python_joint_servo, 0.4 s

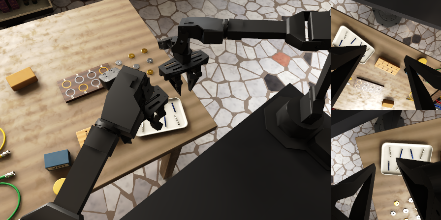R joints 38 18 87 15 86 43, 346 -180 159, -29 9 -95, 13 99 6, 36. L joints 61 30 51 4 101 63, 285 31 236, -8 -2 -100, -2 100 -1, 66. Camera 68 186 826, 33 -36 -87, -63 -77 8
right.servo_j([0.666, 0.307, 1.515, 0.255, 1.496, 0.744])
right.gripper.move(0.036)
left.servo_j([1.066, 0.524, 0.883, 0.075, 1.757, 1.094])
left.gripper.move(0.066)

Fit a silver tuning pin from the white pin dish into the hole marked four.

right.servo_j([0.640, 0.558, 1.454, 0.409, 1.501, 0.743])
